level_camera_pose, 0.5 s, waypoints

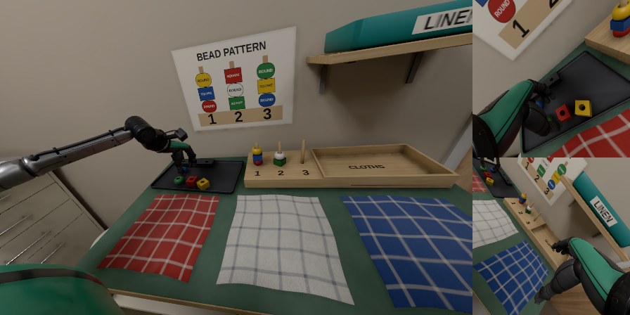R 364 114 149, 4 100 8, -20 -7 98, 96, tips 15 -12 123, 21 106 124, 4 106 125, -13 107 122, -28 104 102. L -224 303 482, 0 100 -1, -24 -1 -97, 46, tips 15 -16 125, 24 -77 126, 6 -77 126, -10 -40 66, -22 -39 59. Base. Head 32 17. Camera 379, -7 50 86, 99 14 0
R591529287504600508480493598096t500500500i500500500m500500500r500500500l500500500 L444576371500600499476499403046t500500500i500500500m500500500r500500500l500500500 B500500500 E500500

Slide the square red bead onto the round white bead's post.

L444590371500600499477499403046
